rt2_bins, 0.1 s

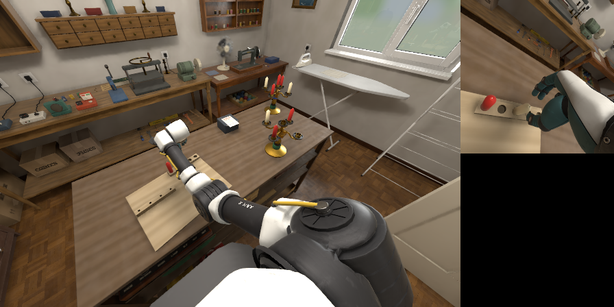R 670 -187 127, 0 0 -100, 99 -17 0, 35, tips 15 22 125, 23 72 126, 6 72 125, -10 40 66, -21 39 59. Base. Head -37 46. Camera 57 -52 696, 55 -42 -72, -61 -79 0

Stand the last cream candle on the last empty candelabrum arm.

0 128 128 117 128 128 128 161 128 128 128 128 128 128 128 128 128 128 128 128 128 128 128 128 128 128 128 128
